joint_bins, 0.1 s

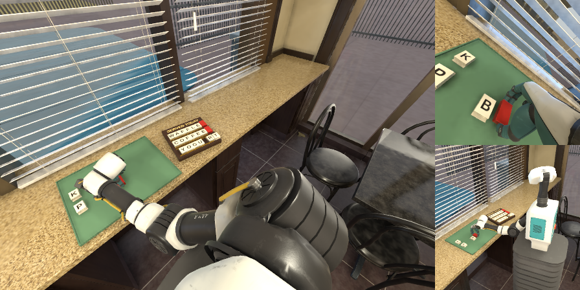R joints 34 -10 61 -21 -60 20, 632 -161 29, 0 0 -100, 98 -22 0, 49, tips 15 14 124, 24 78 126, 6 78 125, -10 40 66, -22 39 60. Torso joints 442. Base. Head -56 46. Camera 38 -69 677, 39 -58 -72, -83 -56 0

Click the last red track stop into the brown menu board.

128 128 128 128 128 128 93 128 128 128 128 130 128 128 130 128 128 128 128 128 128 128 128 128 128 128 128 128
